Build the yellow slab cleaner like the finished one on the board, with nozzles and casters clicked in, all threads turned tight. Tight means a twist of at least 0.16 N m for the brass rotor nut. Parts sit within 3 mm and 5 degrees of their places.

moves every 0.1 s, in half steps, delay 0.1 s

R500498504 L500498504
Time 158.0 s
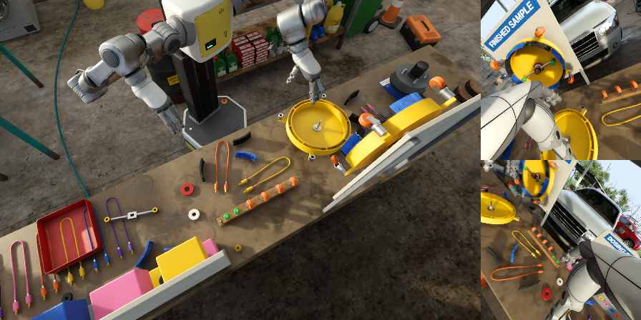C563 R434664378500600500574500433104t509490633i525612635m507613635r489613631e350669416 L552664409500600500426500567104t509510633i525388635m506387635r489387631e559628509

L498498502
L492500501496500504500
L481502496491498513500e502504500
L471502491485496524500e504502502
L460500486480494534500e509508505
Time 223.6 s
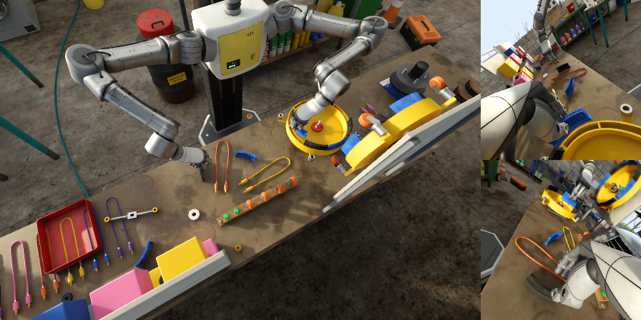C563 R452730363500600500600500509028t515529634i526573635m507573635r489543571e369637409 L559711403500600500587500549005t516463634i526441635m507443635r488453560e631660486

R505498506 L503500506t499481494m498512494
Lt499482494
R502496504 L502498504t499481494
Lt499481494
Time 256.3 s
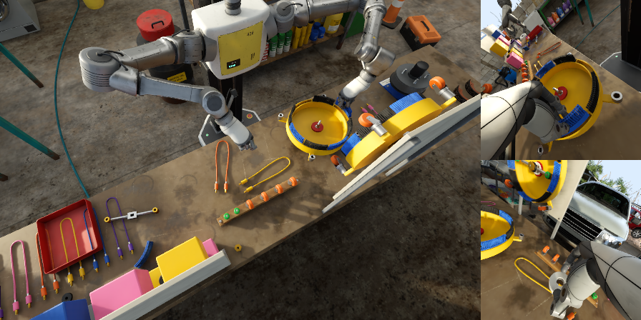C563 R504698373513598512569500428023t515523622i517576624m507548571r489545562e392627392 L618716437521598502585481549005t516462634i526442636m506441635r489453560e637651532

R601504559504498496500t502507499m500500499r500501499e608494454 L500512502498500500500t498481493
R599506560504500496500t502508498i501492497m500500498r500501498e612500459 L496506504496498502500t498481493
R597506560502500496500t502509498i501491497e617502467 L493502507495496507500t498481493i497511495
R599506560502500496500t502510498i501490497m500501498r500500499e620502475 L497502508492496515500t498481493
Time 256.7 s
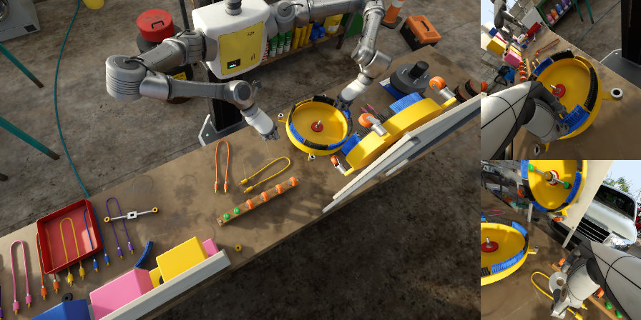C563 R526700385515598515570500428023t515523623i517576624m507548570r489546562e415625382 L618720437521598501585481550005t516462634i526442636m506441635r489453560e637652532

R601504559503500494500r500500499e619508481 L505504510490500523500t498481493
R599506560e618512489 L511506507491502527500t498481493i497510496
R599506560504500496500e618514497 L512506503497500527500t498481493
R599508558503500494500e615514503 L508506501502500522500t498481493
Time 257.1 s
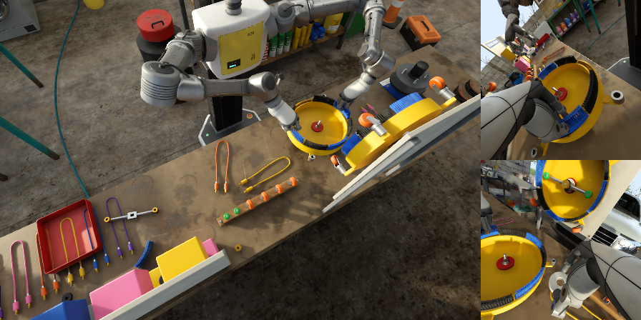C563 R549702398517597517570500428023t515523623i517576624m507549568r489546560e441626378 L618721438507600495586497551005t516462634i526442635m506441635r489453560e637653536

R597508558 L504504498505502511500t498481493
R595510558501500494500 L502506498507502505500t497481493
R595512556503500494500e605526523 L500510498504502502500t497481493
R586514551 L498508498t497481493
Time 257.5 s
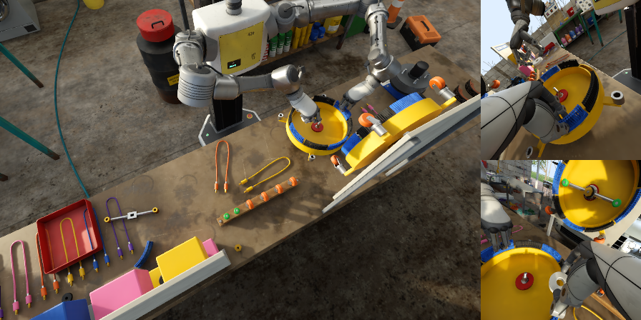C563 R571704410520596519570499428023t515523623i517576624m507549568r489546560e466629380 L620723438496600498586505550005t516462634i525442635m506441635r489453560e637656533

R573516544502500496500 L498502500t497481493
R556518534502500496500 Lt497481493
R536522520 Lt497481493
R519518510 Lt497481493
